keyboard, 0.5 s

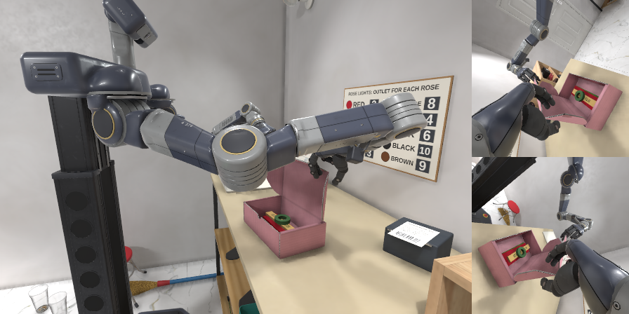R 235 186 603, 12 89 44, -69 -25 68, 33, tips 15 23 125, 23 71 125, 6 70 126, -10 40 66, -22 39 59. L 125 186 873, 39 89 -24, 2 25 97, 33, tips 15 -23 124, 23 -71 125, 7 -71 125, -10 -40 66, -21 -39 60. Base. Camera 414, 0 21 98, 100 2 0

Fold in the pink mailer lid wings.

R> a1 f39 w8 i2 e1 j1 x1 L> d4 f39 s7 k3 l1
